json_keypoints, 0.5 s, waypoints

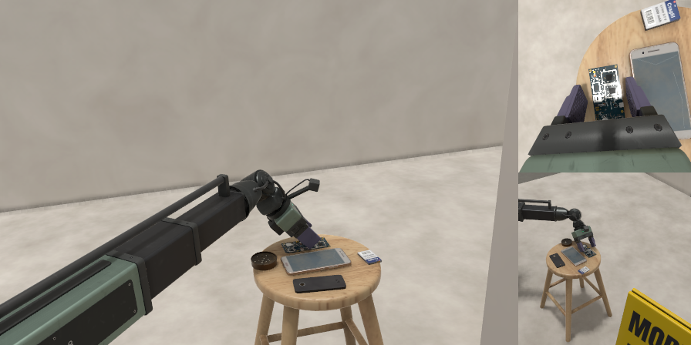R 615 502 481, 64 -1 -77, -2 -100 0, 63. Camera 327 -470 1009, 17 93 -33, 98 -20 -7
{"arm": {"points": [537.6, 503.2, 573.0, 615.3, 543.2, 481.0, 613.8, 460.5, 481.0]}}

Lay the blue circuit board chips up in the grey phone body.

{"arm": {"points": [537.3, 503.3, 563.2, 615.1, 533.2, 471.4, 614.0, 470.5, 471.4]}}
